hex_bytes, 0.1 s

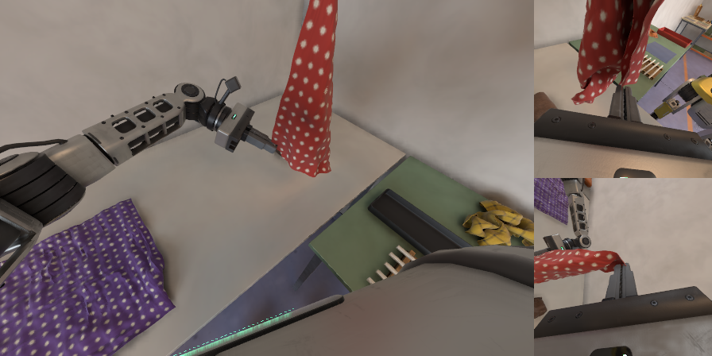R 88 -60 349, -94 26 21, -26 -96 6, 2. L 11 300 335, 88 41 -25, -28 0 -96, 2. Base. Head -17 52. Camera 1342, 0 78 62, 100 0 0

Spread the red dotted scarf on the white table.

800800800800800800F8E800800800800800800FFE8008007CA800800
